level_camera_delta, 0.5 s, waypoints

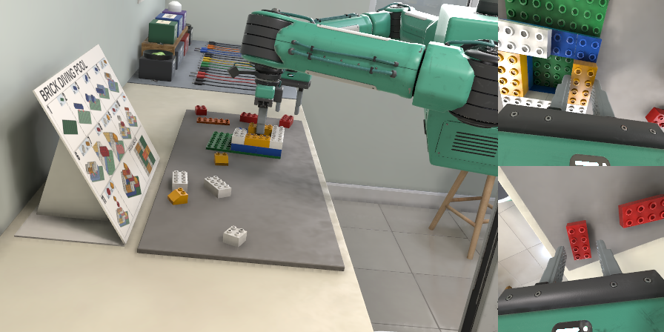R 163 463 1673, 0 100 0, -97 0 25, 46. L 81 470 1488, -1 100 0, 10 0 100, 30. Base. Camera 523, 4 37 93, 99 -10 0

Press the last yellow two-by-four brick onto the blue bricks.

R500499500 L500500500500500499516 B500500500
